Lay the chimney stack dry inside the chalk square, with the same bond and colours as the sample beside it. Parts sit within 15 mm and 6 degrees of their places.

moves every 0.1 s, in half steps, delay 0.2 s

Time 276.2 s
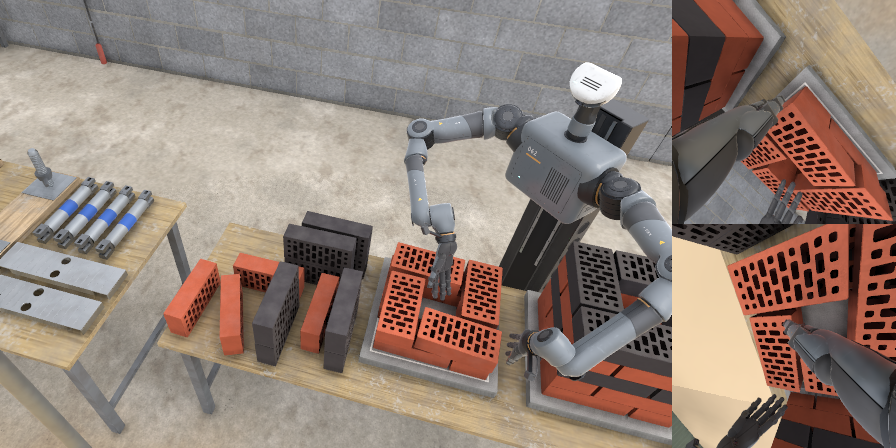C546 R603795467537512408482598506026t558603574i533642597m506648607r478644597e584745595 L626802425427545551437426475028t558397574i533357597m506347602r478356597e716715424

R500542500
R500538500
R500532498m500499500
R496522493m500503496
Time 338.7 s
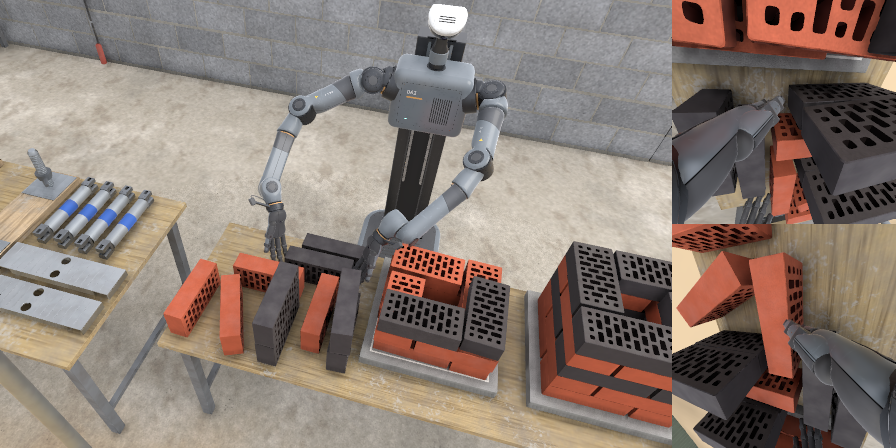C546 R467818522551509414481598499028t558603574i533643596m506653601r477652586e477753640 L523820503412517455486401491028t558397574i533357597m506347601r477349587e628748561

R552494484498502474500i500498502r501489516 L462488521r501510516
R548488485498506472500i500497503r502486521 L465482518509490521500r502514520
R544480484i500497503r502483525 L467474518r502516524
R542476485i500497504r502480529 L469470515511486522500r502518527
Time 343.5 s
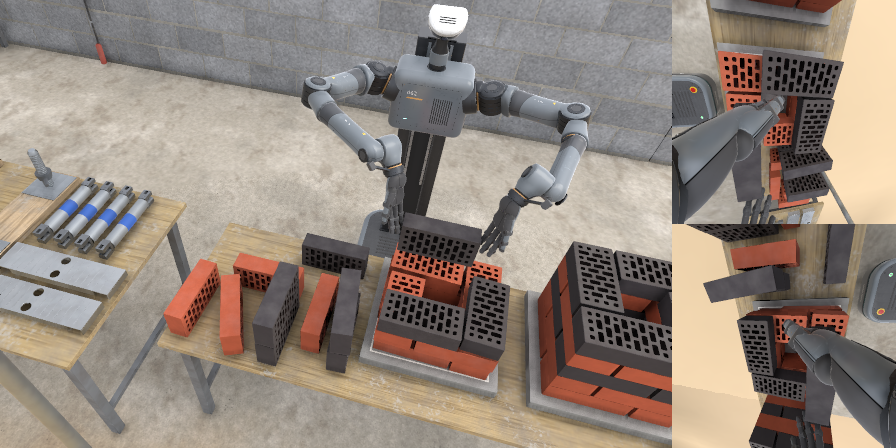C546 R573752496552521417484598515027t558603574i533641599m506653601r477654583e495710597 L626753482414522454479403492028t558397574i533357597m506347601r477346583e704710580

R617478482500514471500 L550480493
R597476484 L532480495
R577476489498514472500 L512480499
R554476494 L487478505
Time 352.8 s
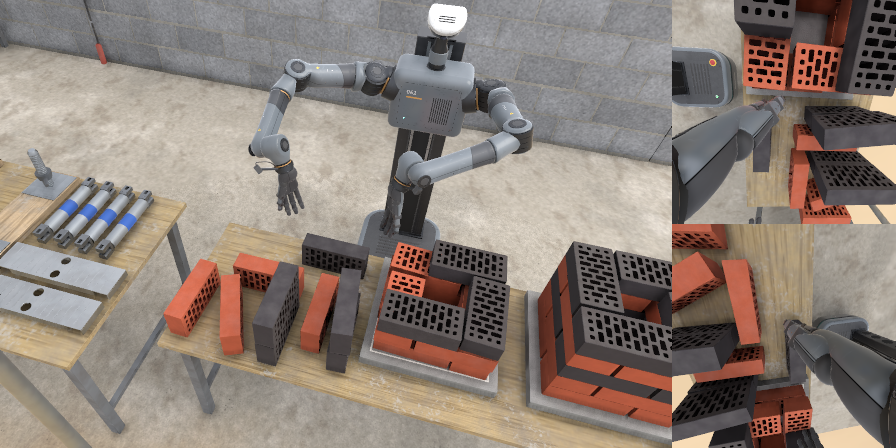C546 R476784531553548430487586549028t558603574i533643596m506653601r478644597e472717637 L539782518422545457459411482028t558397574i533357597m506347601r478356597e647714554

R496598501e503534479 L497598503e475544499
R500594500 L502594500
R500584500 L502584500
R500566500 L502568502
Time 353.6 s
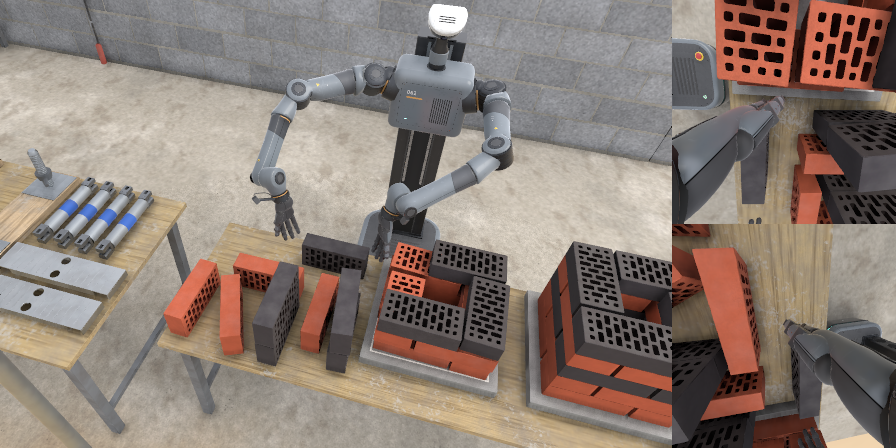C546 R475813531553548430488586549028t558603574i533643596m506653601r478644597e473730630 L538811518421544457459410482028t558397574i533357597m506347601r478356597e639730555

hold
R499508496 L499506496
R500518492 L500516492
R500530492 L500528492
R498538492 L500538492
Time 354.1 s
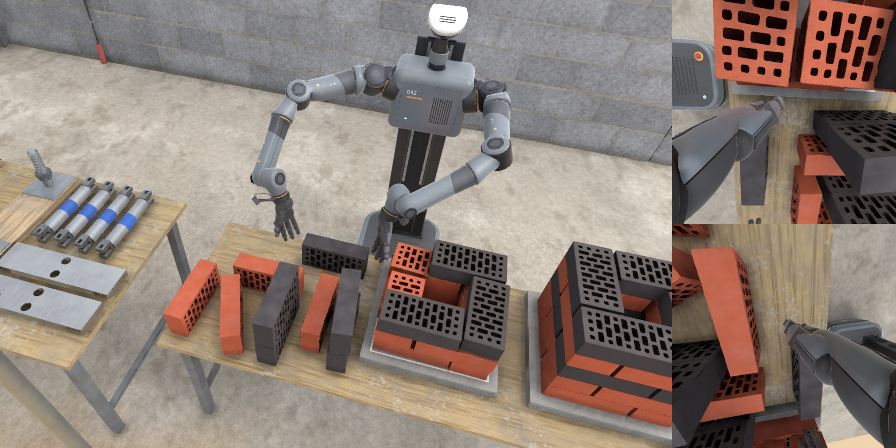C546 R475814530553548430487586549028t558603574i533643596m506653601r478644597e474732629 L538812517421544457459410482028t558397574i533357597m506347601r478356597e639732555

R499544496 L499544494
R503544497 L498542498502500502500
R511532493501502496500 L492530502503498505500
R520520489500504492500 L486516501503496512500
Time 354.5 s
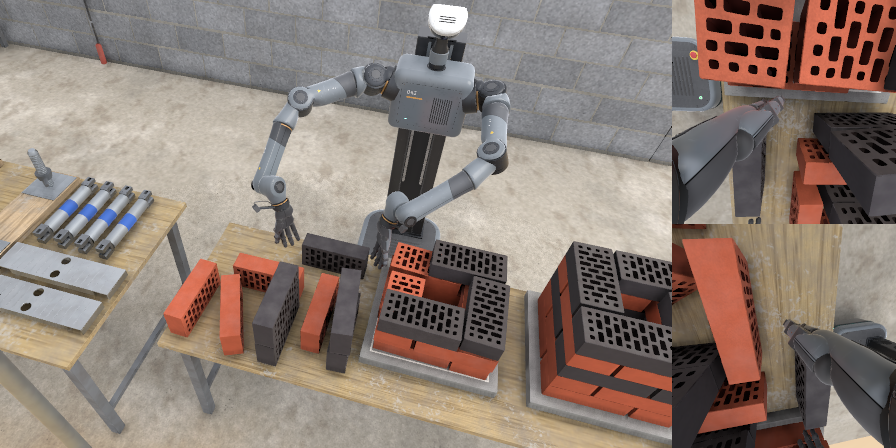C546 R475823529553548430487586549028t558603574i533643596m506653601r478644597e476738626 L537821516421544457460410482028t558397574i533357597m506347601r478356597e636738556

R531508483497508488500 L476502501505496521500
R538498479497510484500 L472492502508496527500
R544496476498508482500 L464488506508494527500
R552498476498508480500r500496506 L457488510508492527500r501505507
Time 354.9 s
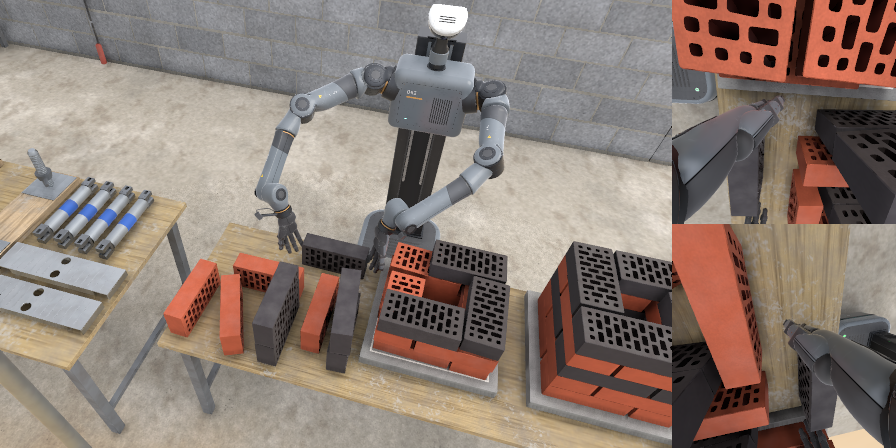C546 R478826526553544427494587549028t558603574i533643596m506653601r478649591e478741624 L535823515418538457469408478028t558397574i533357597m506347601r478351591e638743558

R551494480498510482500r501492511 L458486515509492523500r501507511
R546492486500514482500r501489517 L461484519509490521500r501510516
R541484489r502485523 L465476518r502513520
R537476490500518482500r502483527 L467470518508484519500r502515523
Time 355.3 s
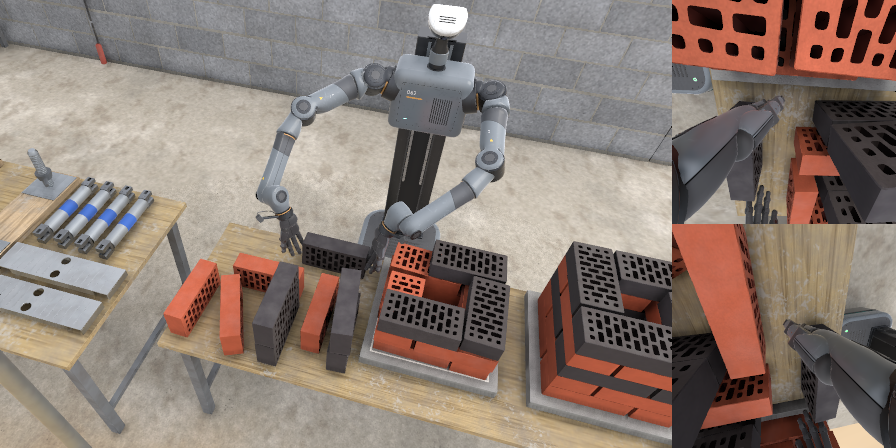C546 R481825524555543429494587548028t558603574i533643596m506653601r476658574e479742622 L532822514415534460473406477028t558397574i533357597m506347601r477343577e638746558

R535470490r502481529 L469466515511482520500r502519527
R534468488502520481500r503478532 L471462515r503522531
Rr503475534 L470466513r503524534
R537482483r503474535 L470474511r503526534
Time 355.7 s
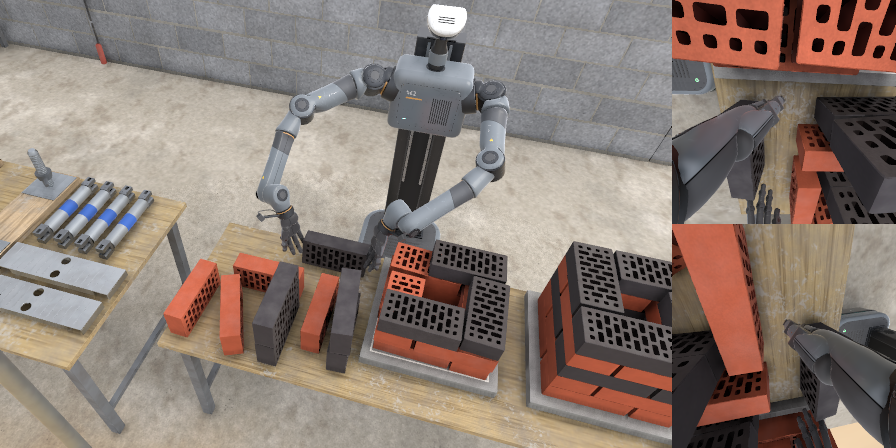C546 R481823525556543429495587548028t558603574i533643596m506653601r476658573e477740624 L532819515415534460474406477028t558397574i533357597m506347601r476342574e640744557

Rr503471537 L468478511r503529536
Rr504469537 Lr504531537
Rr504468537 Lr504533538
Rr504467536 Lr504536539
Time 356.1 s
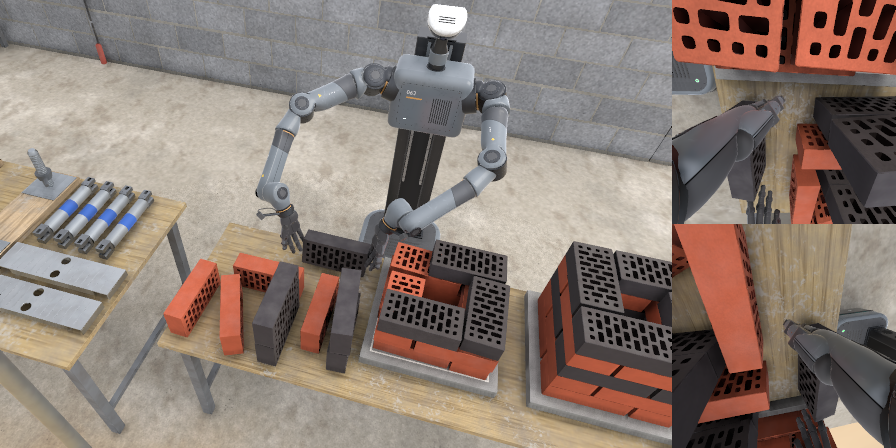C546 R481823524556543429494587549028t558603574i533643596m506653601r477655580e477739624 L533819515415534461473406478028t558397574i533357597m506347601r477343576e640743557

Rr504467534 Lr504536539
R540486485 L460474515r504536538
hold
hold
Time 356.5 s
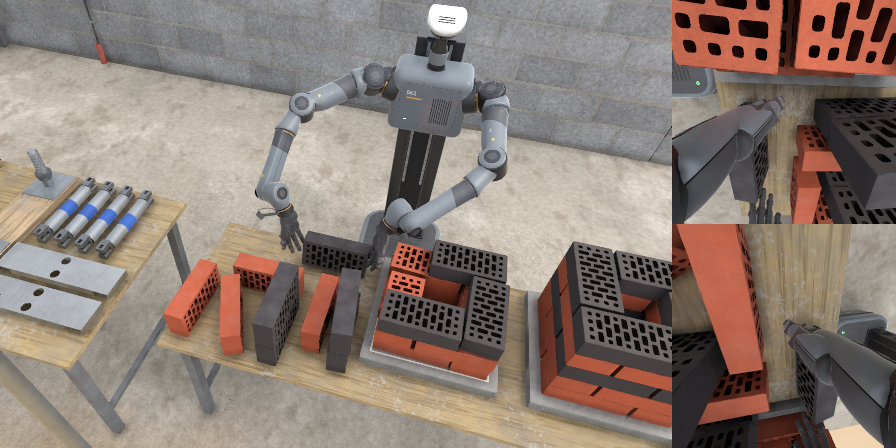C546 R480822525556544430493587549028t558603574i533643596m506653601r477653585e477739624 L533819515415535461472407478028t558397574i533357597m506347601r477344579e640743557

Rr504468530
R544482484 L460472513
R544466484 L462456513
R544446484r503468529 L462436515
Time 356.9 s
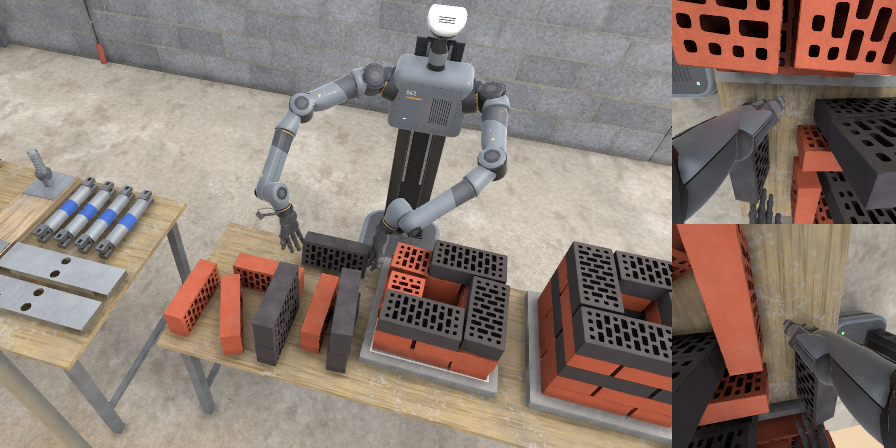C546 R480822525556544430492587549028t558603574i533643596m506653601r477652587e477739624 L533819515415535461471407478028t558397574i533357597m506347601r477345580e640743557

R544422484 L462412515
R544404484r504468529 L462394515
R544388484 L462378513
R542380486499520478500e488450519 L464372514
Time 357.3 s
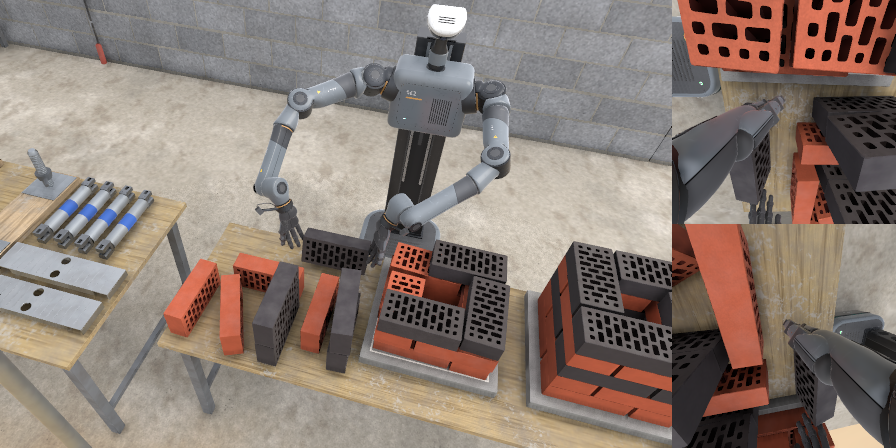C546 R480810525555544429493587549028t558603574i533643596m506653601r477651588e475732627 L533807515415535461471407478028t558397574i533357597m506347601r477345580e643735555

R542376486e490448521 L464368514512480524500
R544380486499518478500 L468370513
R549388483500514480500 L477380515512474524500
R558400477498510480500 L490394519512468524500e515442501
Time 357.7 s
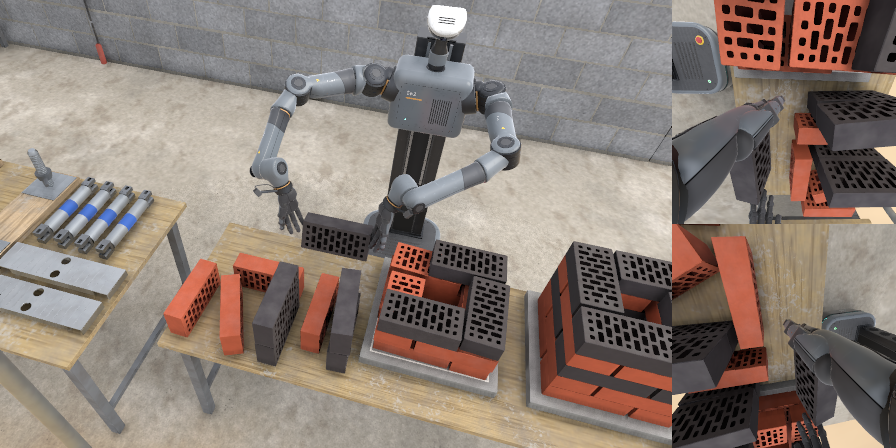C546 R480791525555544429492587549028t558603574i533643596m506653601r477651588e473721631 L533788515415536461471407478028t558397574i533357597m506347601r477345580e646724553

R569416470496502480500 L503412522514462526500
R582432465496494480500 L516428525514456526500
R592444463494490481500 L527442529514450526500
R600450461492486481500 L533450529512444526500
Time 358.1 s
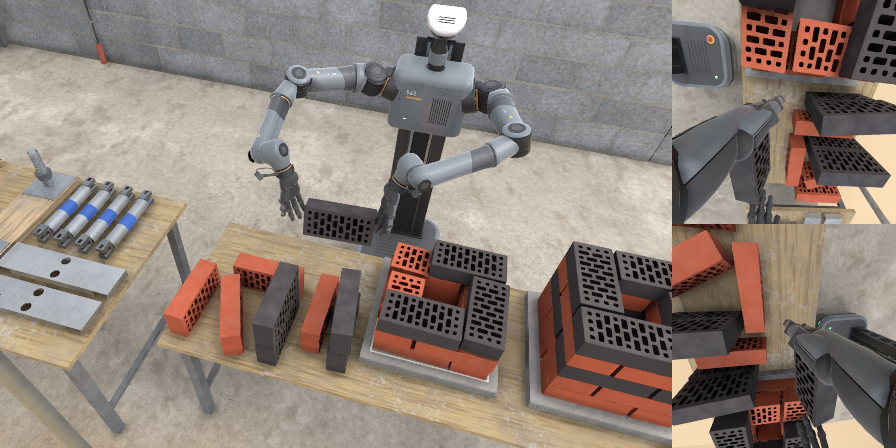C546 R486773522564544437485588545028t558603574i533643596m506653601r477651588e474716628 L540771517421536451475407473028t558397574i533357597m506347601r477345581e653712554

R603454465492484481500 L534456531512442524500
R602458471494484481500 L532454532512442526500
R603458475495484479500 L530456532510442526500
R604458479497482478500 L529456530508442527500
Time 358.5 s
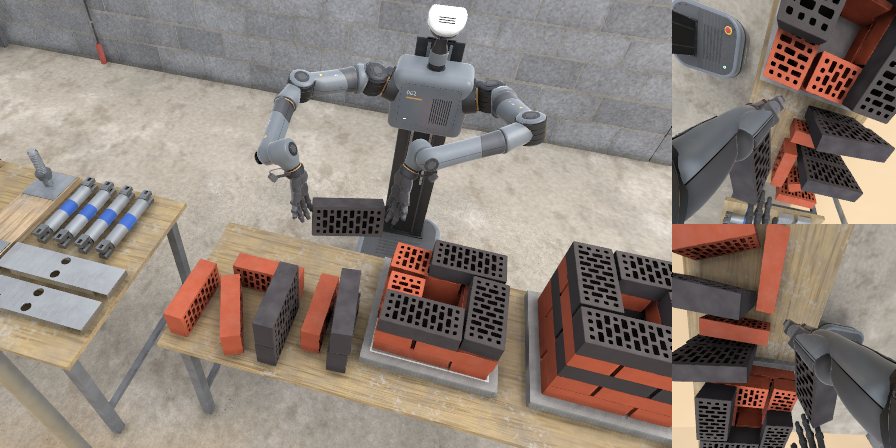C546 R500766515578541452473590533028t558603574i533643596m506653601r477651588e477717620 L554766523436538433483408464028t558397574i533357597m506347601r477346583e661702557

R605456483498482480500 L529456528506442527500
R603458485500482480500 L528456526504440528500
R602458489499482478500 L525458527504440528500
R601460494501482477500 L522458526502440528500
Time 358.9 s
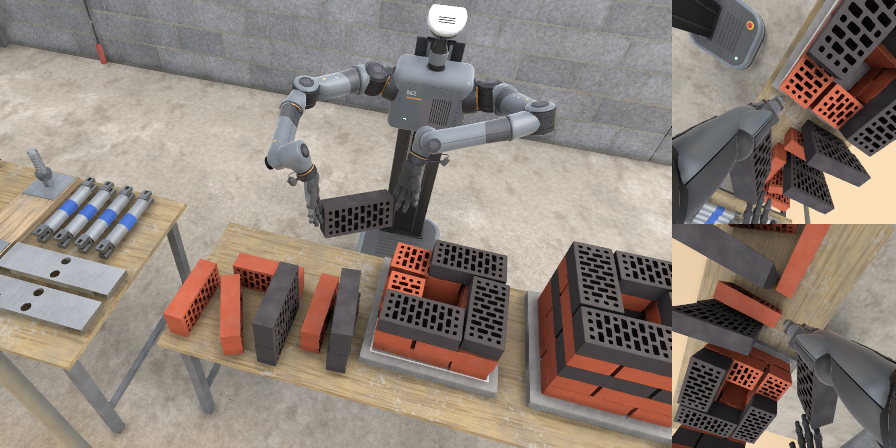C546 R514760511588538472466592519028t558603574i533643596m506653601r477651588e483717611 L566762531456539419495409458028t558397574i533357597m506347601r477347584e665696560

R600464498503482479500e527498465 L522462524500438527500
R598468500503482479500e527500467 L519466522498438527500
R597472503505480478500 L517472521498438527500e483476506
R596478507508480480500 L515476519496438528500
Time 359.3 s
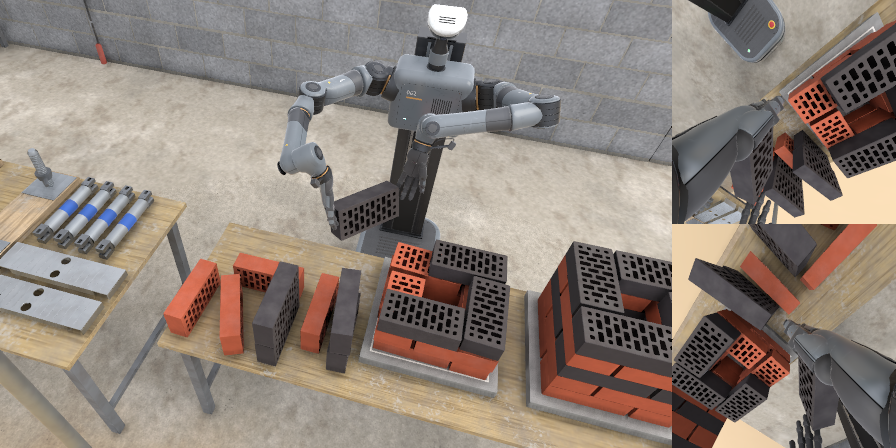C546 R528754509594534493466594503028t558603574i533643596m506653601r477651588e489716602 L574759540479541411509411456028t558397574i533357597m506347601r477347585e665692561

R589482511510484479500 L510480516494442528500
R581486513512486481500 L507482511492446526500
R569486515513492483500 L502482502491450525500
R557488516515498484500 L501484494489456523500
